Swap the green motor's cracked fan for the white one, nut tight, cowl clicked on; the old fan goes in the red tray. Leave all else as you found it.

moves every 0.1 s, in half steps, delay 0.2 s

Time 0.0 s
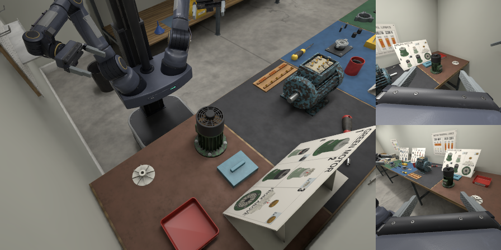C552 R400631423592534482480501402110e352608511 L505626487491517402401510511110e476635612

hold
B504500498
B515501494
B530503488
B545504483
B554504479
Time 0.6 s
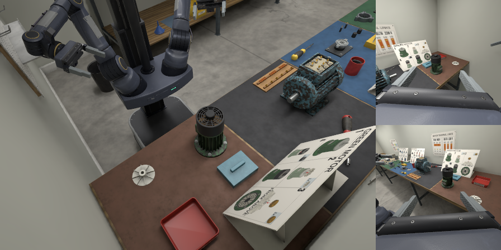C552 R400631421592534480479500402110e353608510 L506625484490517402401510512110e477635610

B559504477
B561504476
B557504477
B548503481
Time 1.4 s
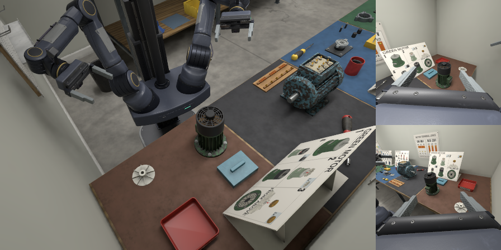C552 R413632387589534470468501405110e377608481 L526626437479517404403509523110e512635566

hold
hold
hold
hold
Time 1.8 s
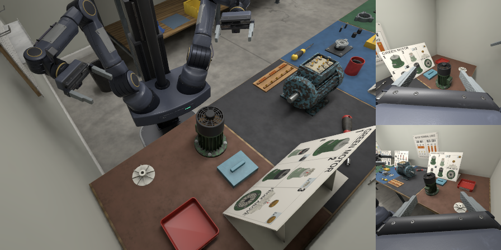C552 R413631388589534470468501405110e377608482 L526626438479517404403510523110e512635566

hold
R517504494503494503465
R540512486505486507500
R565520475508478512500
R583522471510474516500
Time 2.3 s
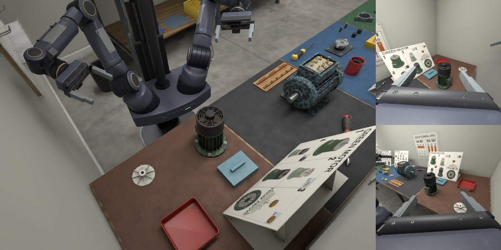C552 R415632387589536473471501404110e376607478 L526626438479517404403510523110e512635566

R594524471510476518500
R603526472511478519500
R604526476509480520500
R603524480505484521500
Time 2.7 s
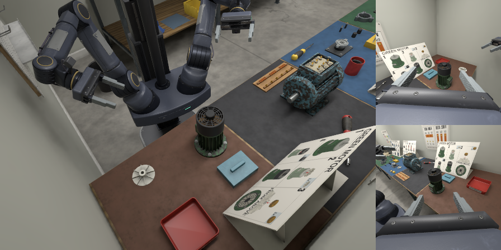C552 R430636382588546489485505401075e375605466 L526626438479517404403510523110e512635566

R603522485504488522500
R604522489502492523500
R606520494500496523500
R603518497498500524500
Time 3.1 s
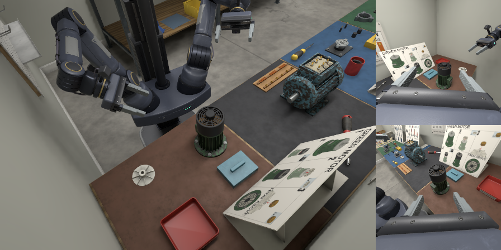C552 R455642377579561504498510401075e377605443 L526626438479517404403510523110e512635566

R605516503496504525500
R604516506494508525500
R600514511492512526500
R591512512492514524500
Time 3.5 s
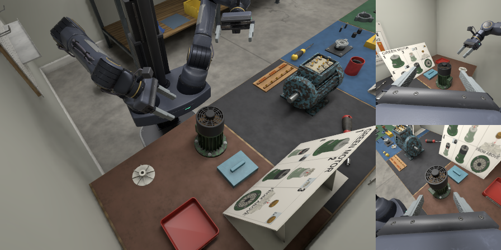C552 R474646376568573504496509400075e382606432 L526626438479517404403509523110e512635566

R572508513492512520500
R549504508494510513500
R523500505496506506500
hold
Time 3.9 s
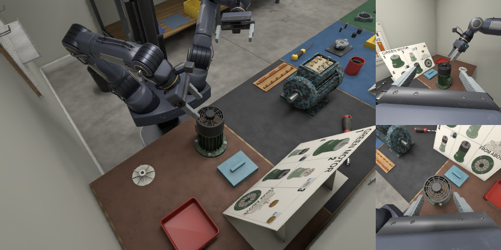C552 R495649378553584494487502401075e398607421 L526626438479517404403509523110e512635566

hold
hold
hold
hold
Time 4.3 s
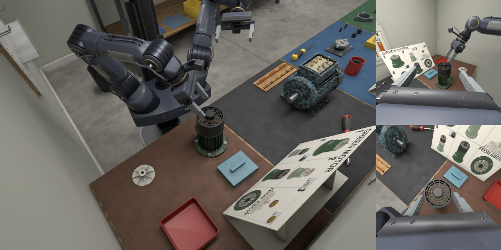C552 R497649378552585492485500401075e399607421 L526626438479517404403509523110e512635566

R496500501
hold
R496498501
hold
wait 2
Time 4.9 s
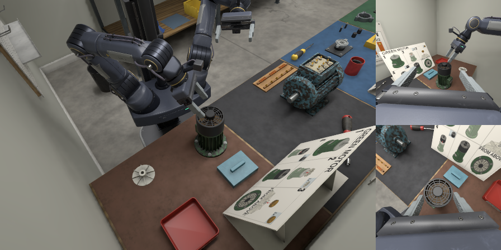C552 R497649378552585492485500401075e398607421 L526626438479517404403509523110e512635566

R506512500500500500479
R515524499
R521536499
R523536498
R521534499
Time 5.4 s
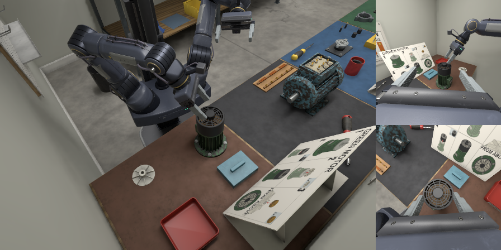C552 R499652378552585492485500401074e399607420 L526626438479517404403509523110e512635566

R517526500
R507512502
hold
hold
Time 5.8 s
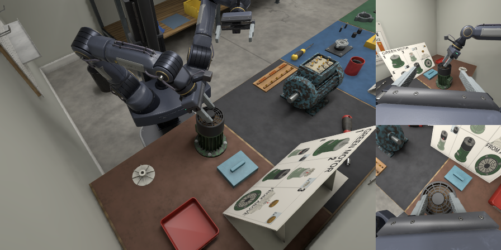C552 R503659378552585492485500401054e403608418 L526626438479517404403509523110e512635566

R498498501500500500460
R498500501500500500460
R498500501500500500460
R498498501500500500460
R498498501500500500466
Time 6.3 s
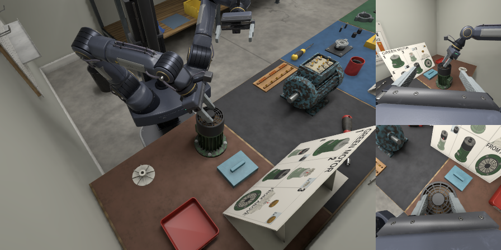C552 R503659378552585492485500401046e403608418 L526626438479517404403509523110e512635566

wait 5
R498488501
R498476501
R498466501
R496464501 L496498501499500498460
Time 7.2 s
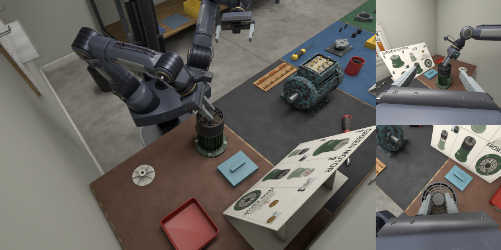C552 R503659378551585492485500401033e403608418 L526626438479517404403509523110e512635566

R498458501 L494500496500506494460
R489448500 L490502491502512489460
R462452494500504500500 L486504484502518482500
R428462489500508500500 L481504481502524476460
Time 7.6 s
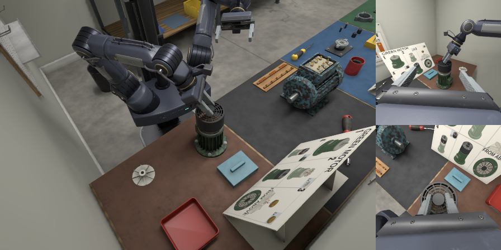C552 R503650378552585492485500401032e403607419 L525626437476518404404512526103e514634565

R404480485500512500500 L479506478503528471464
R394496482500512500500 L479506478504528469500
R392508483500512500500 L479508476503528471500
R390512484500512500500 L479508476503530471500
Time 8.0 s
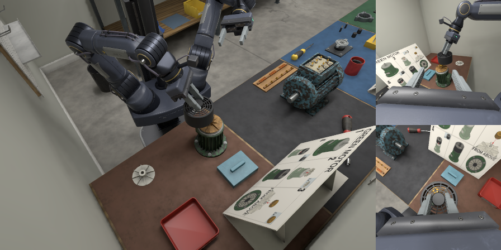C552 R488644376551585489479500402032e392605426 L522627433464525410414528542070e523631558

R399528485501514502500 L481508477503528471500
R410548485501514502500 L481508477501528472500
R430574489500516500500 L481508477501530472500e527476450
R455590493500516500500 L483508476501530472500
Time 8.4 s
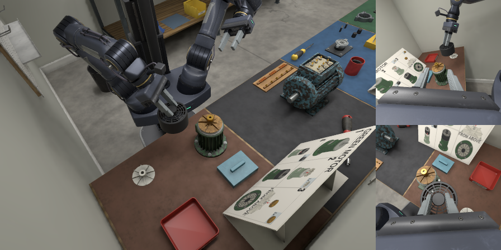C552 R469647373550585485471500404032e382605435 L519629429453534418429542557046e528627551

R477600495500514500500 L485508476501530472500
R490604497500512500500 L483510476501530472500
R497600499500510500500 L484510478501530474500
R498588501500510500500 L486508478500528475500
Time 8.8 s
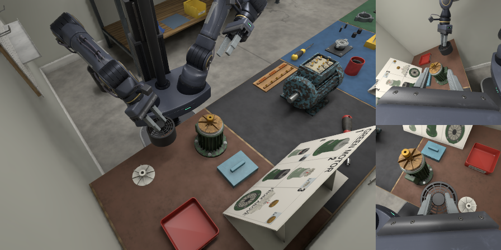C552 R458668371548585479459500409032e378605440 L515631423443546431457555572046e532619537

R498570501500508500500 L485508476499530473500
R499544503500506500500 L486510478500530475500
R499530503 L486510478500532475500
R498520501 L486510478500530475500
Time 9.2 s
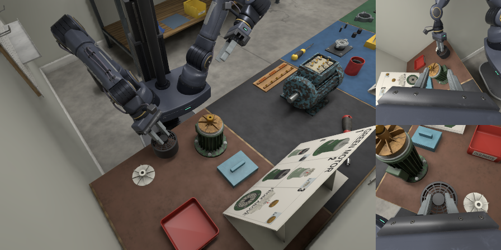C552 R458685370547585476454500411032e381605436 L512633418440557444485561578046e528611524

R496512501 L486510478499532473500
L488510477498532475500
R499500503 L489510476498532475500
L489510474498532475500
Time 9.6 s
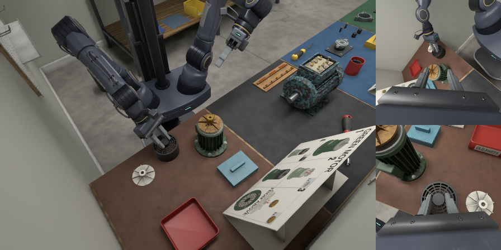C552 R458689370547585475453500412032e381605435 L509636413440568458514561578046e517603509

L487510475500532475500
L489510476498532477500
L491510475498532477500
L491512475498534477500
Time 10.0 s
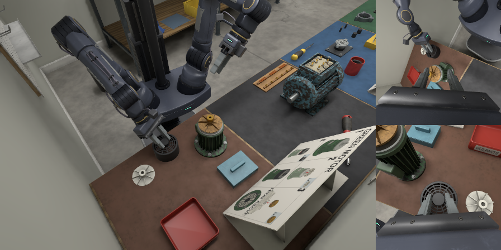C552 R458689370547585475453500412032e381605435 L507638407445578470543557570046e508601494

L491512475498534477500e470504440
L493510475498532477500
L493510473498532477500
L493510473497534480500
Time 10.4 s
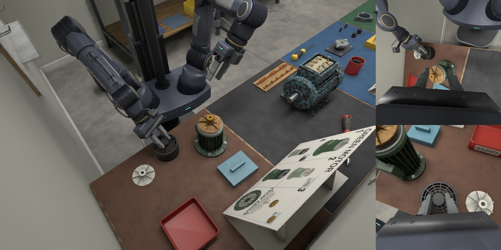C552 R458689370547585475453500412032e381605435 L505640402451585481565550558046e503601485

L494512472496534478500
L495510474498532477500
L494512472499534479500
L494512472497534480500
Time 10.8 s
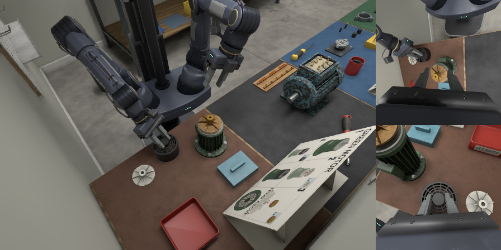C552 R458689370547585475453500412032e381605435 L504643395464593491586537536046e498604472

L496512472497534480500
L496510472499536479500
L496510472499534479500
L496512470497534480500
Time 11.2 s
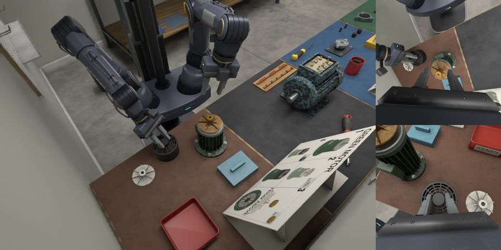C552 R458689370547585475453500412032e381605435 L503645390475597496596525516046e496607465

L498512469497534480500
L498514469499534479500
L497518473498532482500
L497524480499526485500
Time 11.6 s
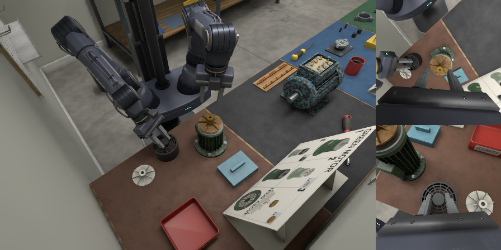C552 R458689370547585475453500412032e381605435 L502648382491600500599509487046e492612455

L500534489499516492500e483504493
L501538496
L500526500
hold
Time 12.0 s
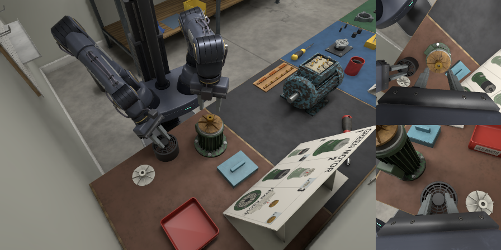C552 R458689370547585475453500412032e381605435 L502655378500600500596500471046e488613453

hold
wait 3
L501496504
hold
L501498504
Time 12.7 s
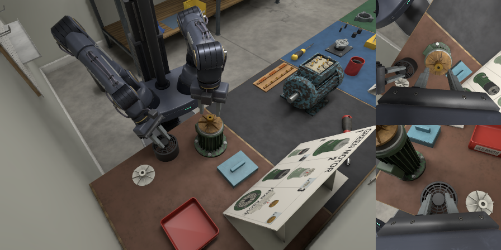C552 R458689370547585475453500412032e381605435 L501657378500600500596500472046e488613454

hold
hold
R501500502500500500523 L499514503500500500492
L499530503
L499538503
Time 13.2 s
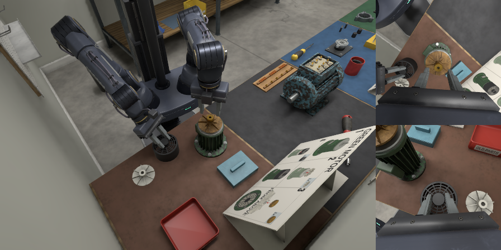C552 R458689370547585475453500412032e381605435 L502657378500600500596500472046e488613454

L501534504
L501518504
L499506503
hold
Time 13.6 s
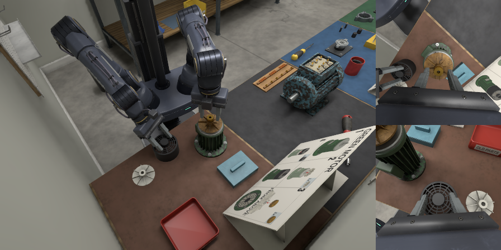C552 R458689370547585475453500412055e381605435 L502664378500600500596500472046e488612455

hold
L501498502500500500460
L501498502500500500462
hold
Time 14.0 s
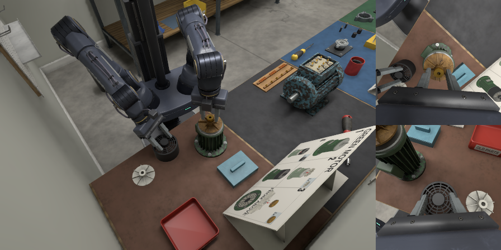C552 R458689370547585475453500412055e381605435 L501665378500600500596500472031e488612455

R499496503
R489482506
R481462511500498500500
R466440512499494498500
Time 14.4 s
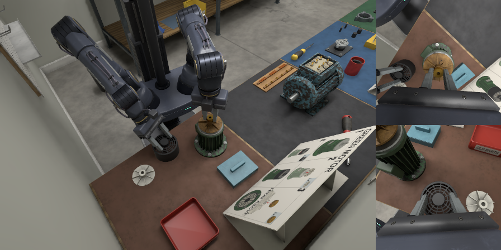C552 R458689370547585475453500412055e381605435 L502665378500600500596500472025e488612455

R455422510499488496500 L499498503498498501500
R446412502497478492500 L499498503498484501500
R445412494497470491500 L499498503500466500500
R444416490497468491500 L499498503500444500500
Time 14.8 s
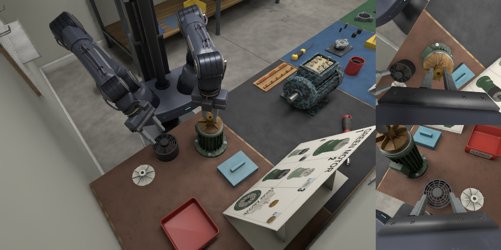C552 R451678372549584477457500410055e376604444 L502665378500600500596500472025e488612455

R446420492497470491500 L499498503500422500500
R458436496497476492500 L499498503500404500500e476508492
R471456497498484494500 L499498503500394500500
R487478498499492496500 L499498503500390500500
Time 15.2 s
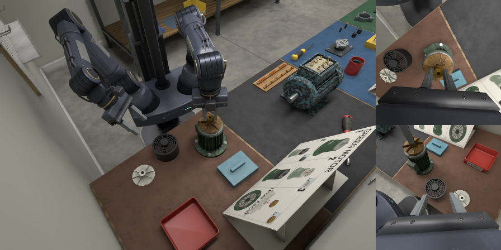C552 R439660371558580486477500403055e374605450 L502665378500600500600500509025e486613455

L499498503500388500500e473512490
L499498503500390500500
L499496503500392500500
L499496503500390500500
